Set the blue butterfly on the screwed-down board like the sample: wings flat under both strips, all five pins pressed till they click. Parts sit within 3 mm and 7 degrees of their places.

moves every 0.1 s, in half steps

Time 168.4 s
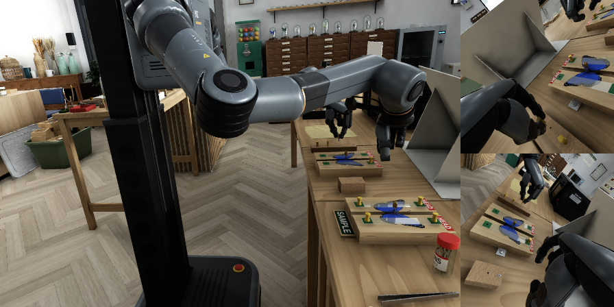C521 R589579424500600500546500589016t517524608i526569609m506543574r487540566e497527371 L588586500505600494415508552000t516464623i524445625m506456569r487459561e492550567

L509468464
L518482437502500500500
L525496414504500499500
L530500403504500499500
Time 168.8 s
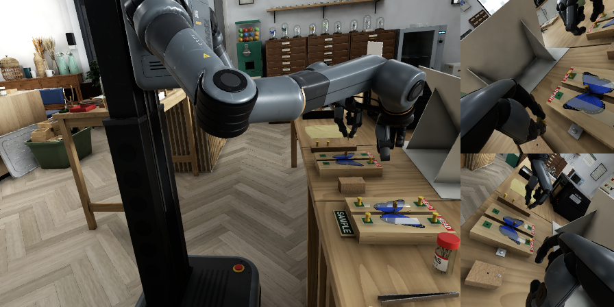C521 R589579424500600500546500589016t517524608i526569609m506543574r487540566e497527371 L592583485505600496415507552000t516464623i524445625m506456569r487459561e500551559

L528502404504500499500
L524506418
L518510437502500498500
L510514466t502496499
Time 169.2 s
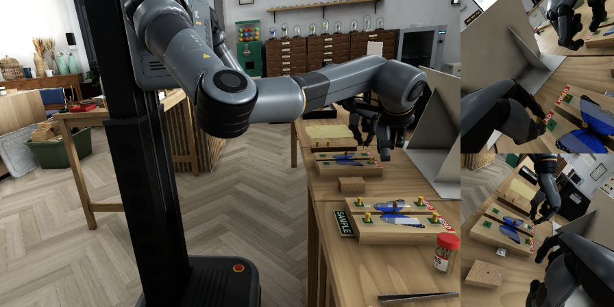C521 R589579424500600500546500589016t517524608i526569609m506543574r487540566e497527371 L597585469506600498415506553000t516464623i524445625m506456569r487459561e510551545

L502518488
L500516500
L498510502
hold
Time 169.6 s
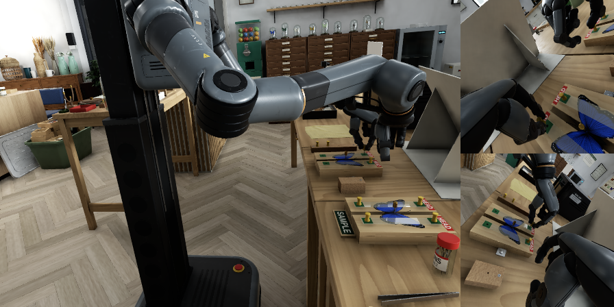C521 R589579424500600500546500589016t517524608i526569609m506543574r487540566e497527371 L597588469506600498415506553000t517464623i524445625m506456569r487459561e510552544

hold
L500500500
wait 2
L500500500498500498500
L500500500494500497500
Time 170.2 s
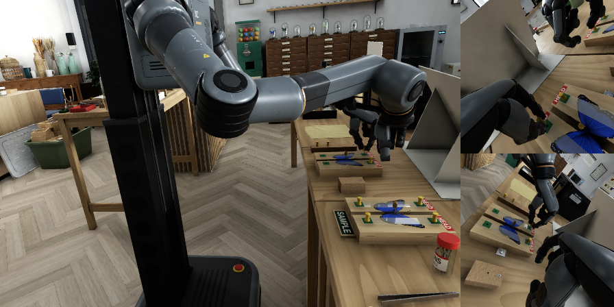C521 R589579424500600500546500589016t517524608i526569609m506543574r487540566e497527371 L597588469507600497415507553000t517464623i524445625m506456569r487459561e509552544

L500502502493500495500
L500502502495500495500
hold
L498500500498498500500
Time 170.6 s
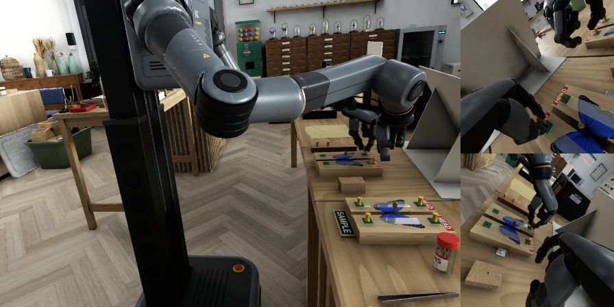C521 R589579424500600500546500589016t517524608i526569609m506543574r487540566e497527371 L597588469509599494415511552000t517464623i524445625m506456569r487459561e507553545

hold
L500500500
hold
L500502500
L498506500
L498508500
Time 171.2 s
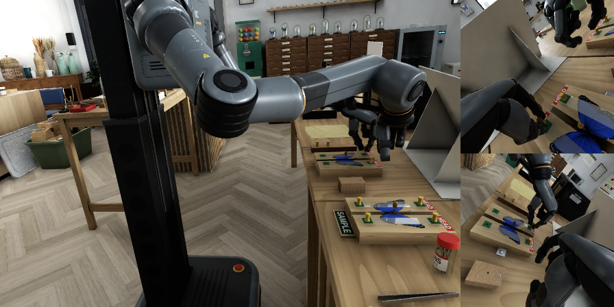C521 R589579424500600500546500589016t517524608i526569609m506543574r487540566e497527371 L597589469509599493415511551000t517464623i524445625m506456569r487459561e507553545

L500508500
L500508500
L500508500
hold
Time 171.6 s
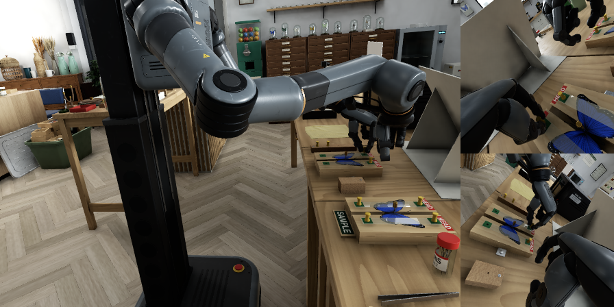C521 R589579424500600500546500589016t517524608i526569609m506543574r487540566e497527371 L597590469509599493415512551000t517463623i524445625m506456569r487459561e506553545

hold
hold
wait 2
L500504502
hold
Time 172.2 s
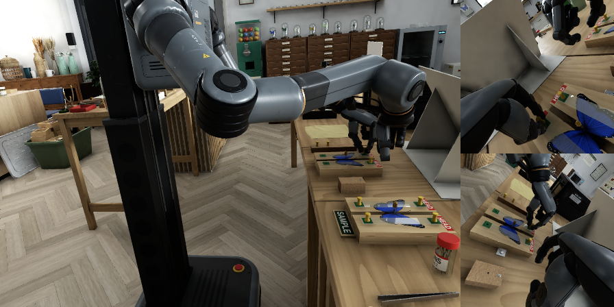C521 R589579424500600500546500589016t517524608i526569609m506543574r487540566e497527371 L597590469509599493415511552000t517463623i524445625m506456569r487459561e506553545

hold
L500504500
hold
hold
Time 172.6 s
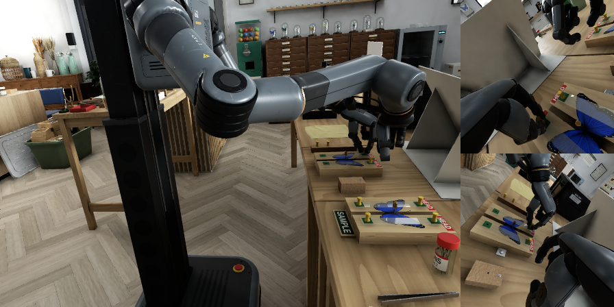C521 R589579424500600500546500589016t517524608i526569609m506543574r487540566e497527371 L597590469509599493415511551000t517463623i524445625m506456569r487459561e506553545

Lt502498500i500503499
Lt501499500i500501500
Lt500501500i500499500
Lt500501500i500499500
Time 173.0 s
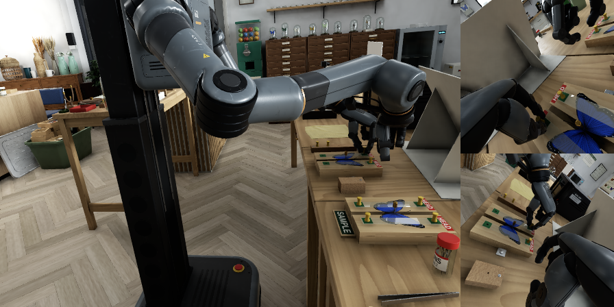C521 R589579424500600500546500589016t517524608i526569609m506543574r487540566e497527371 L597591469509599493415511551000t517464623i524445625m506456569r487459561e506553545

Lt500502500i500498500
Lt500503500i500497500
Lt500506500i501492500m500500501r500500501
Lt500506500m500500503r500501503
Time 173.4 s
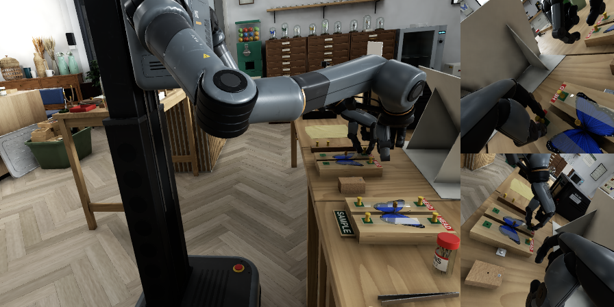C521 R589579424500600500546500589016t517524608i526569609m506543574r487540566e497527371 L597591469509599493415511551003t517468623i525441625m506456569r487459561e506553545

Lt500505500i500496500m500500504r500501504
Lt500504501m500500504r500501504
L500496500
L500484500t500503501
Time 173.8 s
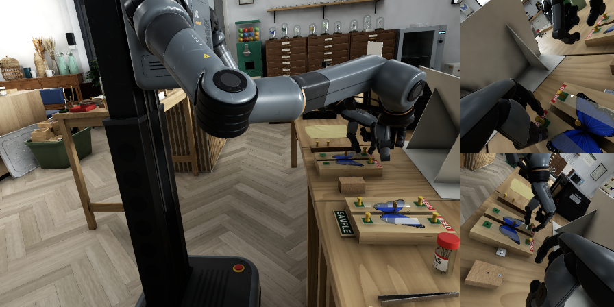C521 R589579424500600500546500589016t517524608i526569609m506543574r487540566e497527371 L597591469509599493415511552010t517473624i525437625m506456574r487460566e506553545

L500472502t500501500m500500501
L495470507t500498500
L488476514t500497500
L484490516e493498523
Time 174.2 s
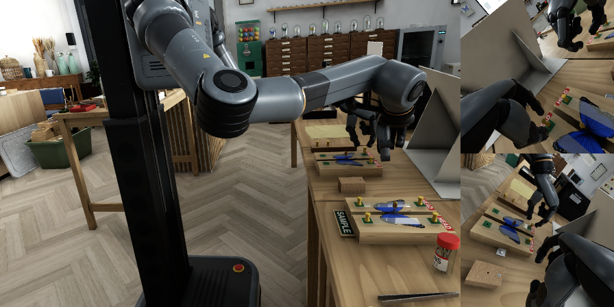C521 R589579424500600500546500589016t517524608i526569609m506543574r487540566e497527371 L596585470509599493415511551009t517472624i525437625m506456575r487460566e506553547

L486502516e491498521
Le491500511
hold
hold
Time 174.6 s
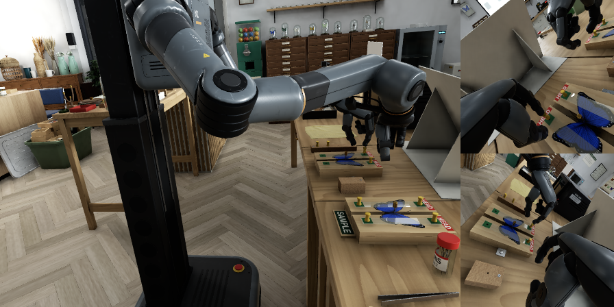C521 R589579424500600500546500589016t517524608i526569609m506543574r487540566e497527371 L594585472509599493415511551008t517471624i525437625m506456575r487460566e505553549

hold
hold
L498502500
L498506500
L498508500
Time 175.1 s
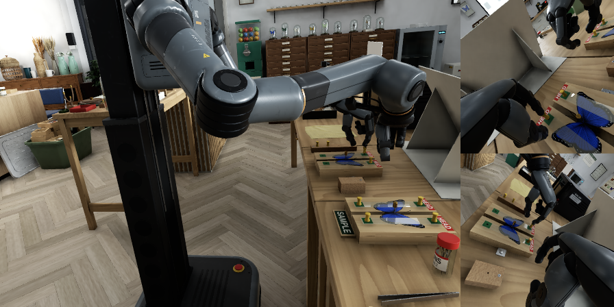C521 R589579424500600500546500589016t517524608i526569609m506543574r487540566e497527371 L594586472509599493415511551008t517471624i525437625m506456575r487460566e505553549

L500508500
L498512502
L498516502
L498518502
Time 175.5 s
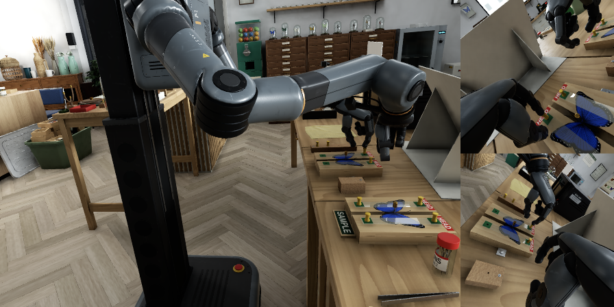C521 R589579424500600500546500589016t517524608i526569609m506543574r487540566e497527371 L594587472510599493415512552008t517471624i525437625m506456575r487460566e504553549

L497520504
L497520504
L498518502
hold
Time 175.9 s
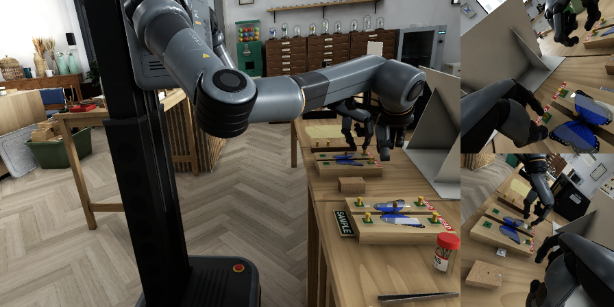C521 R589579424500600500546500589016t517524608i526569609m506543574r487540566e497527371 L594588472510599492415513551008t517471624i525437625m506456575r487460566e504553549

hold
hold
L499500504i500501499
L497484506
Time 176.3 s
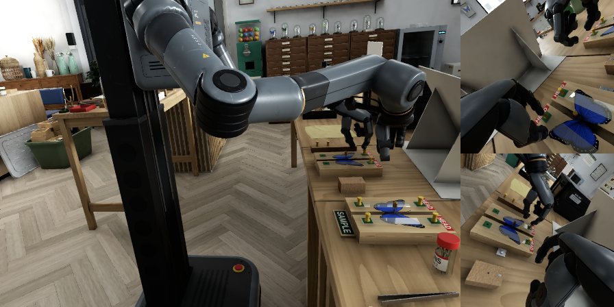C521 R589579424500600500546500589016t517524608i526569609m506543574r487540566e497527371 L593587473509599493415512551008t517471624i525437625m506456575r487460566e504553549

L492468515
L484462530i500499500
L469476557500502502500i500499501
L458490580501502504500
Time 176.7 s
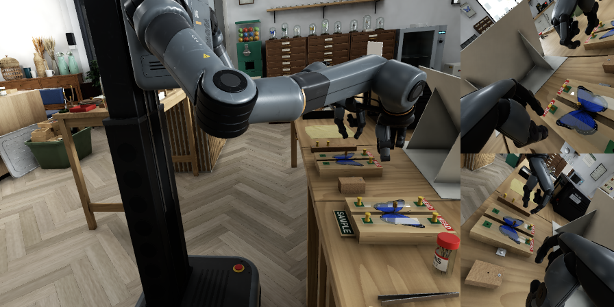C521 R589579424500600500546500589016t517524608i526569609m506543574r487540566e497527371 L589581481509599493415511552008t517471624i525436625m506456575r487460566e501552555

L452500595503500506500
L454502593
L462512576501500504500
L473524554
